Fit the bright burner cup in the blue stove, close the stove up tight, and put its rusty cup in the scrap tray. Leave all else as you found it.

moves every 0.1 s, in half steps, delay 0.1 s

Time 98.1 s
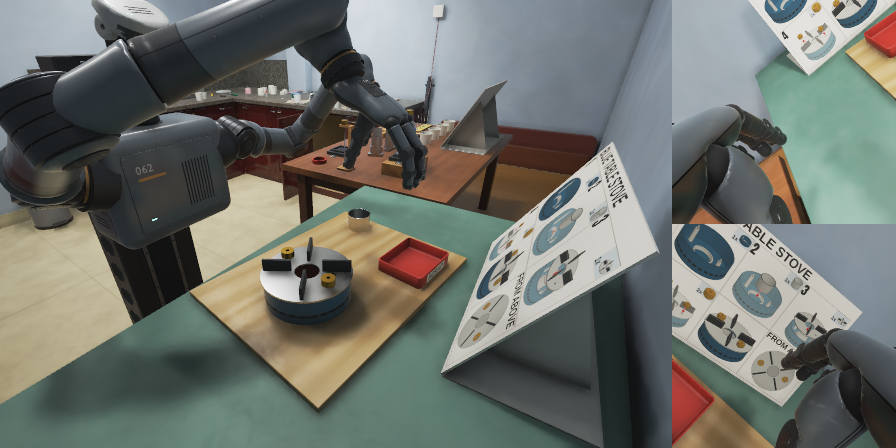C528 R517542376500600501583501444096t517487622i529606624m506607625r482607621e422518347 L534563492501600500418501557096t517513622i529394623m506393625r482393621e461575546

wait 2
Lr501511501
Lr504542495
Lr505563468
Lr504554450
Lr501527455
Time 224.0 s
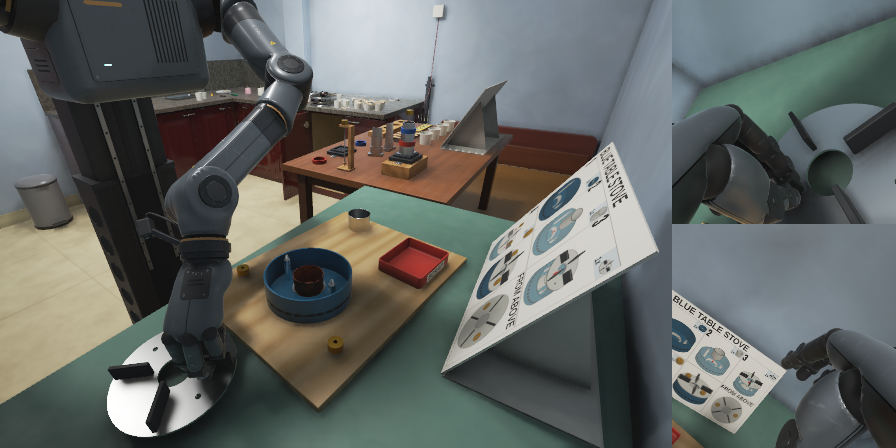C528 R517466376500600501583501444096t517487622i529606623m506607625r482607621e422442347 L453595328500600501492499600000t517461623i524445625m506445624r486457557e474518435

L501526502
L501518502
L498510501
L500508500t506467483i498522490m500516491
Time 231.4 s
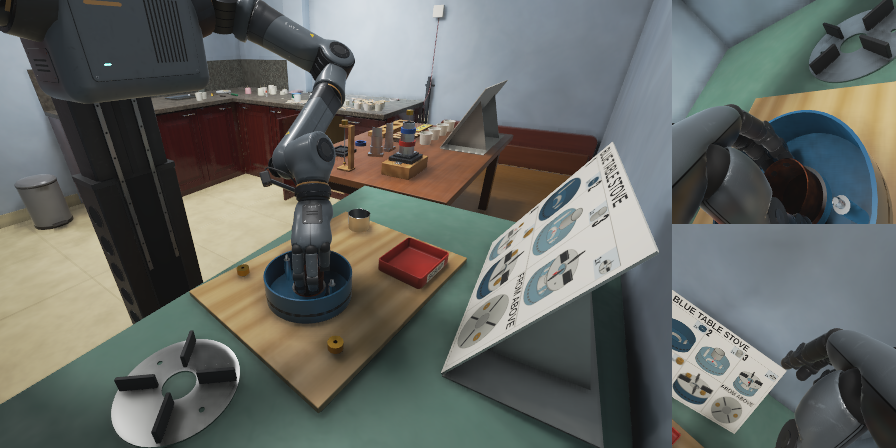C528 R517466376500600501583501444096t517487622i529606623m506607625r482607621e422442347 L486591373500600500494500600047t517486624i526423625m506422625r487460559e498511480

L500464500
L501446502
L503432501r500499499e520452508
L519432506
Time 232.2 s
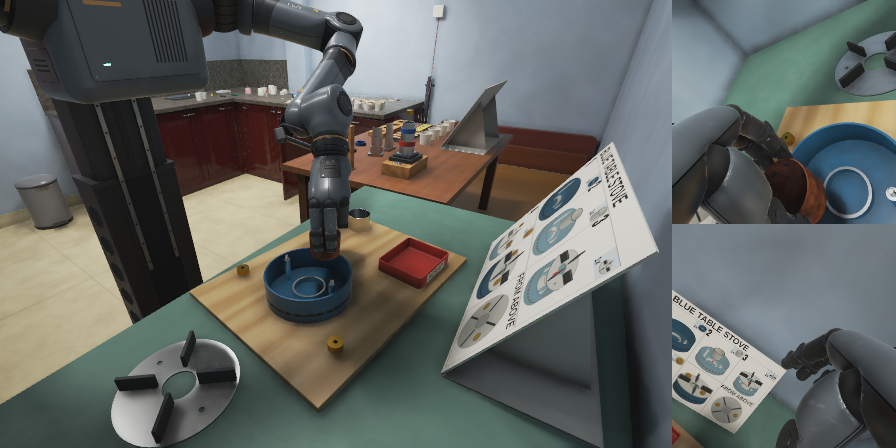C528 R517466376500600501583501444096t517487622i529606624m506607625r482607621e422442347 L499572378500600500495500600047t517486624i526423625m506422625r487458557e504493487

L610498541
L611500543
L609500542
L603502539
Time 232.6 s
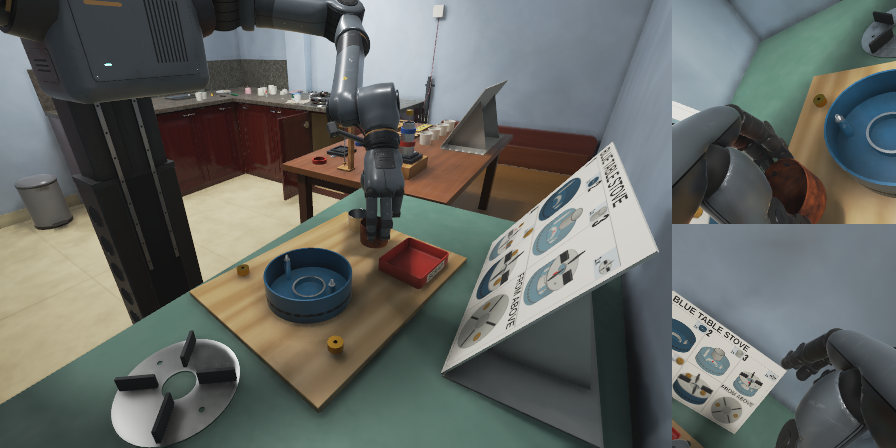C528 R517466376500600501583501444096t517487622i529606623m506607625r482607621e422442347 L522572387500600500495500600047t517486624i526423625m506422625r487458557e505485490

L595508538
L570524528
L545538518
L520536508e499520485
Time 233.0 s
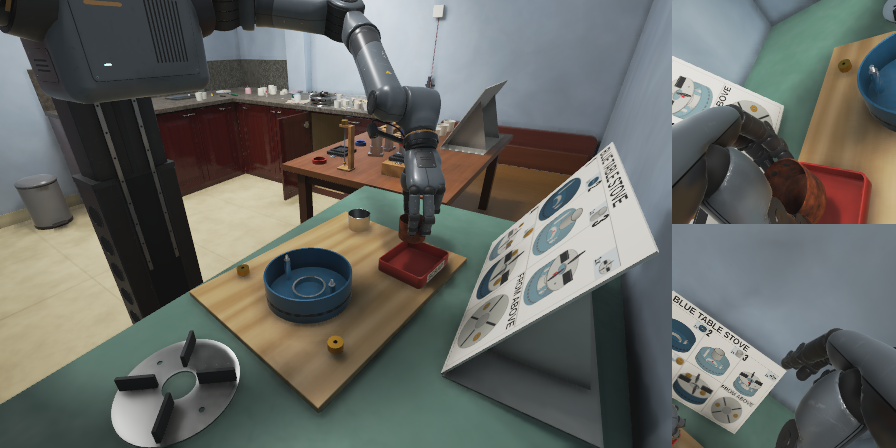C528 R517466376500600501583501444096t517487622i529606624m506607625r482607621e422442347 L538577393500600500495500600047t517486624i526423625m506422625r487458557e505487488

L505528502e500512487
L500516500
hold
hold
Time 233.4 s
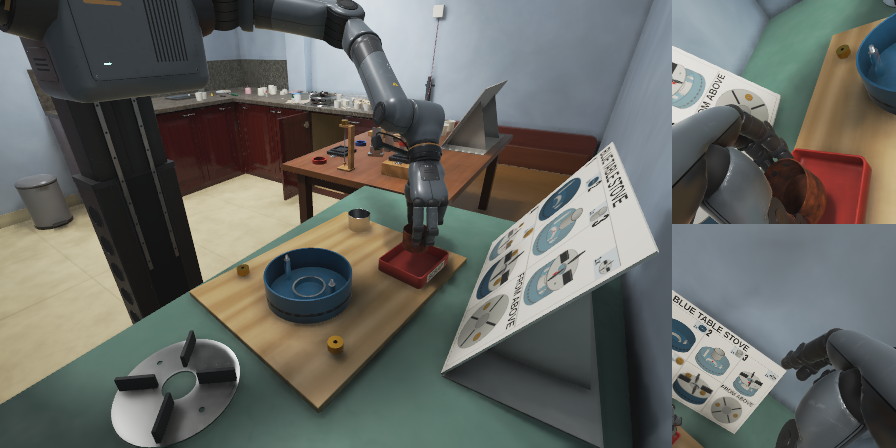C528 R517466376500600501583501444096t517487622i529606624m506607625r482607621e422442347 L539581393500600500495500600047t517486624i526423625m506422625r487458557e504489487

hold
L499508498
L497520497
L497534497
L499540496
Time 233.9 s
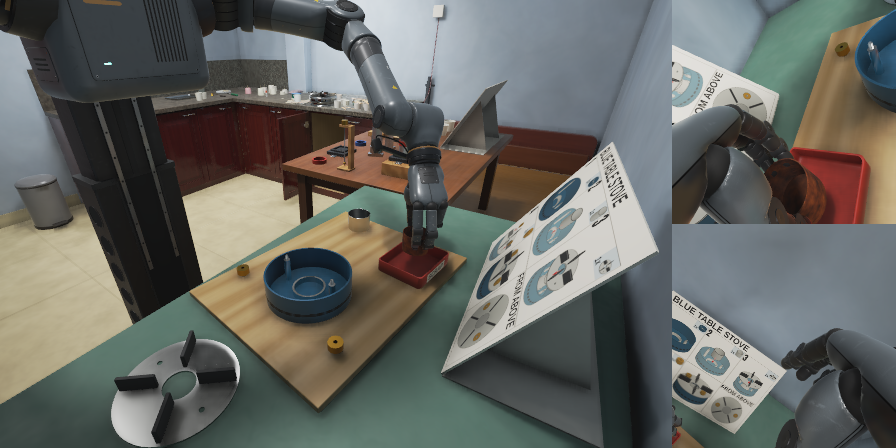C528 R517466376500600501583501444096t517487622i529606623m506607625r482607621e422442347 L539583393500600500495500600047t517486624i526423625m506422625r487458557e504490486

L499536498
L498528501
L500518500
L500510500t500492499i500504500m500504499r500499500
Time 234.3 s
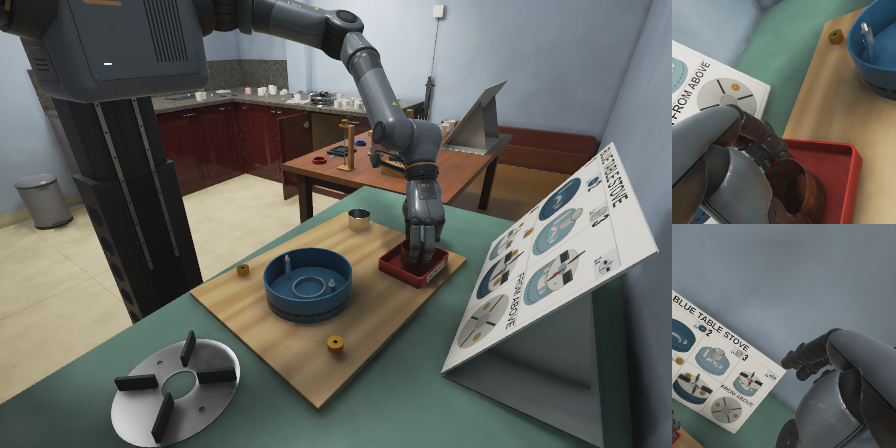C528 R517466376500600501583501444096t517487622i529606624m506607625r482607621e422442347 L539591393500600500495500600047t517486624i526423625m506422625r487458557e503496483

L498504501500502500500t500497500i500501500m500502500r500499500
L500500500t500501500i500499500m500499500r500501500
Lt500501500i500499500m500499500r500501500
Lt500502500i500498500m500498500
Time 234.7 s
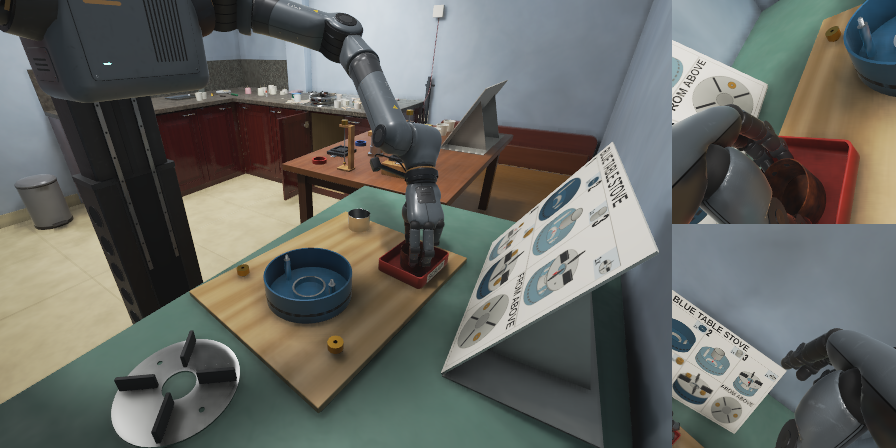C528 R517466376500600501583501444096t517487622i529606623m506607625r482607621e422442347 L539592393500600500496500600050t516488624i526421625m506420625r487458557e503497483

Lt500502500i500497500m500497500
L500500500t500506500i501494500m500494500r500500501
Li501493500m500494500r500501505
Lr500502506
Lt500501500r500502506
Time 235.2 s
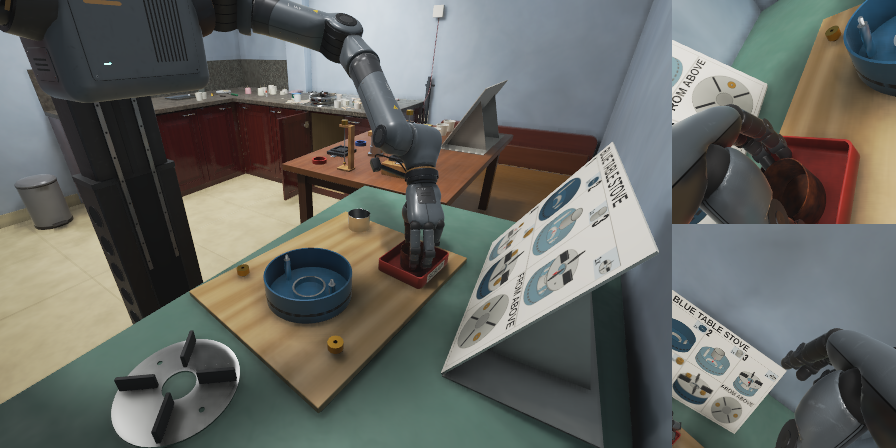C528 R517466376500600501583501444096t517487622i529606623m506607625r482607621e422442347 L539592393500600500496500600063t516493624i527414625m506414625r487459561e503497483

Lr500500505
hold
Lr500499503
hold
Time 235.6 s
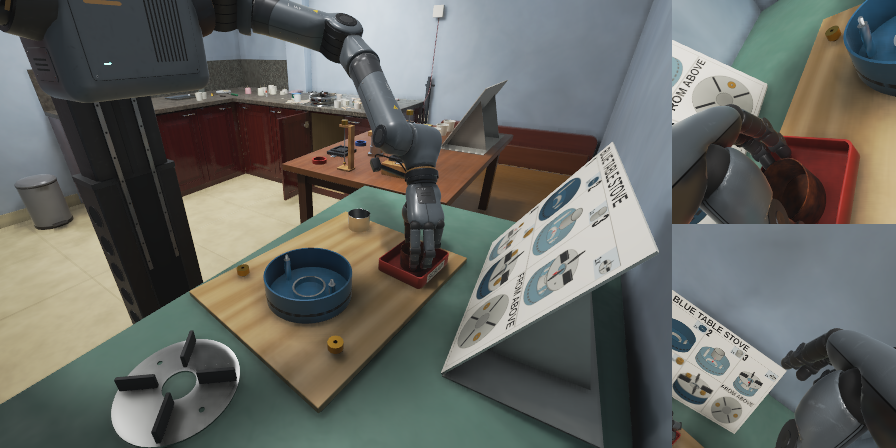C528 R517466376500600501583501444096t517487622i529606623m506607625r482607621e422442347 L539592393500600500496500600063t516493624i527413625m506413625r487459567e503497483

Lr500500501
L500498500
L500486500
L500470500
L500448500e509460514
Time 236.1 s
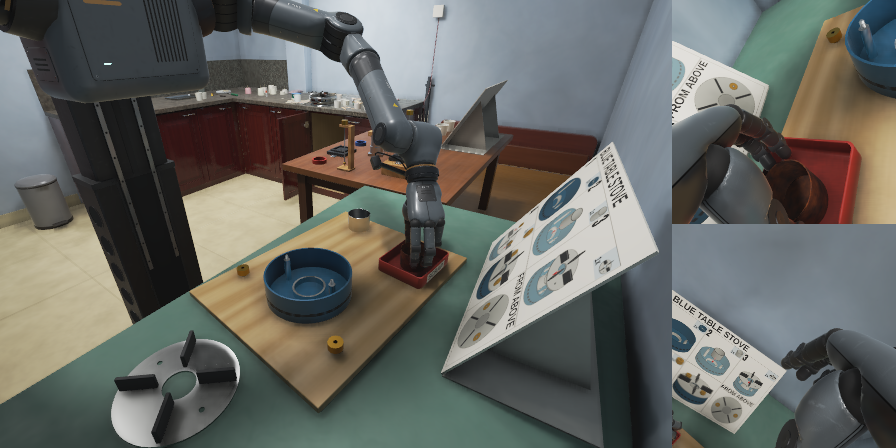C528 R517466376500600501583501444096t517487622i529606624m506607625r482607621e422442347 L539589393500600500496500600063t516493624i527413625m506413625r487459567e504495484

L497432503
L489430517
L477442538t500503500i500497500m500497500
L462464567
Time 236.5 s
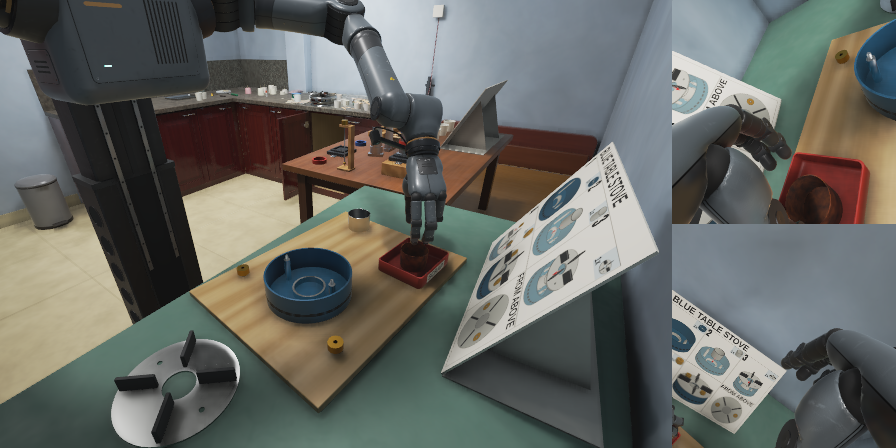C528 R517466375500600501583501444096t517487622i529606624m506607625r482607621e422442347 L537575396500600500496500600064t516494624i527413625m506413625r487459567e504484492

L451484588
L444496599501502502500
Re502500499 L440500605e467464584
L440502605501502502500e460460583
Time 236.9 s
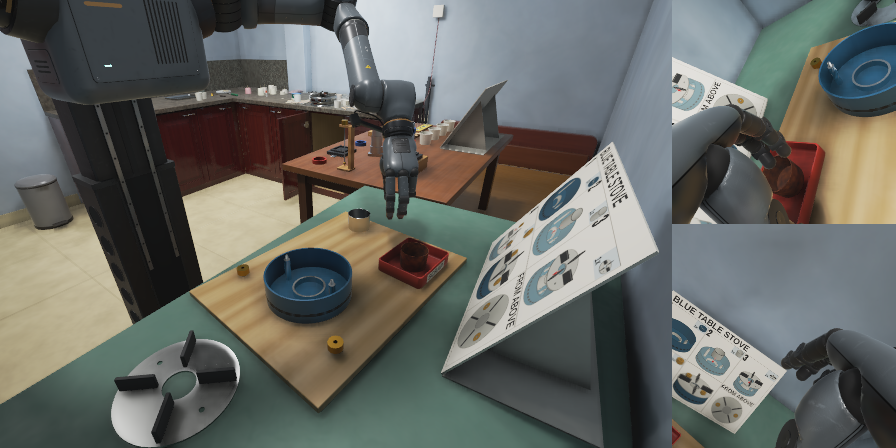C528 R517466376500600501583501444096t517487622i529606623m506607625r482607621e422442347 L527573414500600500496500600069t516496624i527411625m506411625r487459567e501479506

L442504599
L449514584500502500500
L461524563
L477526538501502502500
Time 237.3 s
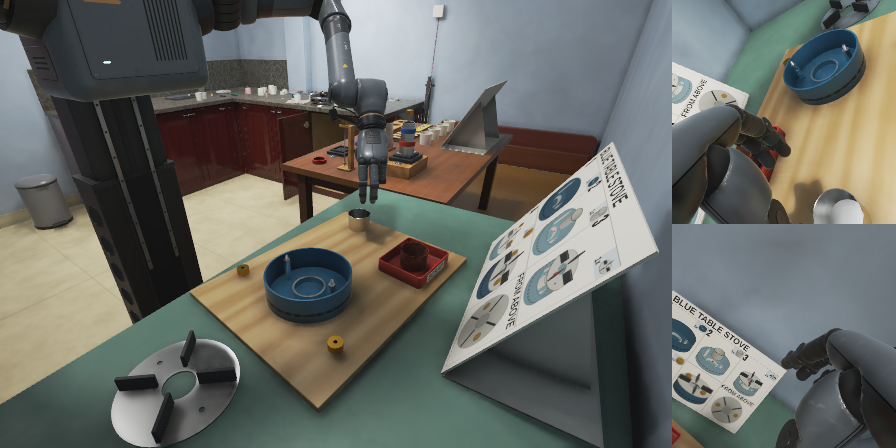C528 R517466376500600501583501444096t517487622i529606624m506607625r482607621e422442346 L515575435501600500497500600069t516496624i527411625m506411625r487459567e491472523

L491522516
L497514503
hold
hold
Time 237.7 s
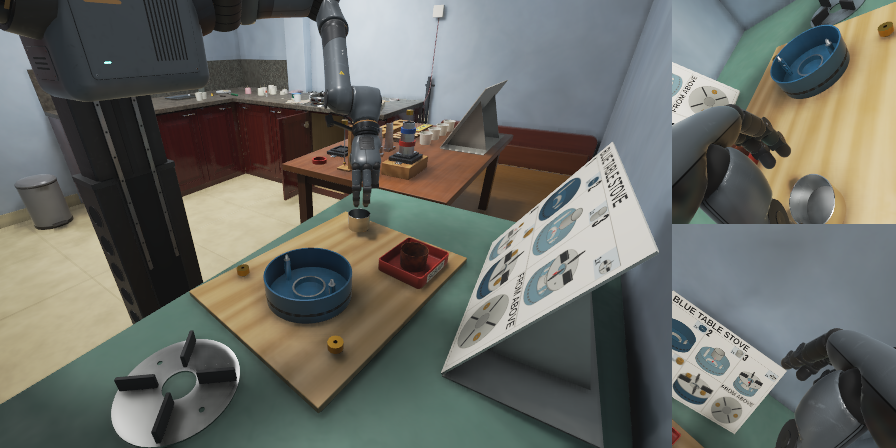C528 R517466375500600501583501444096t517487622i529606624m506607625r482607621e422442346 L514579437500600500498500600069t516496624i527411625m506411625r487459567e490472524

L500500500
L500502500
L499510498
L499522496
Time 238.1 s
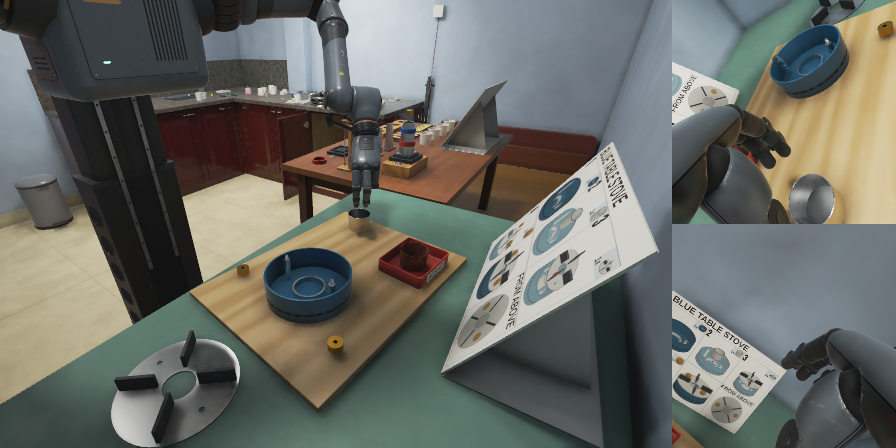C528 R517466376500600501583501444096t517487622i529606623m506607625r482607621e422442347 L514579437500600500498500600069t516496624i527411625m506411625r487459567e491473523

L499536496
L499544496
L497544499
L500538500
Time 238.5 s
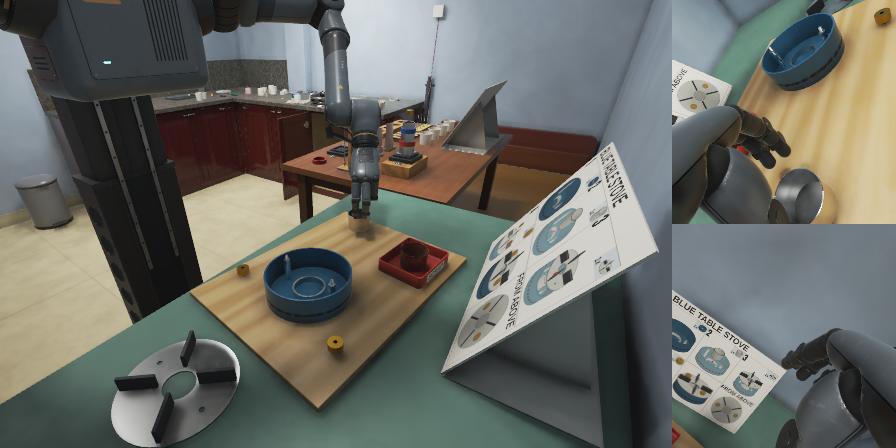C528 R517466376500600501583501444096t517487622i529606623m506607625r482607621e422442346 L513588436500600500498500600069t516496624i527411625m506411625r487459567e493479521

L500526500
L500518500
hold
hold
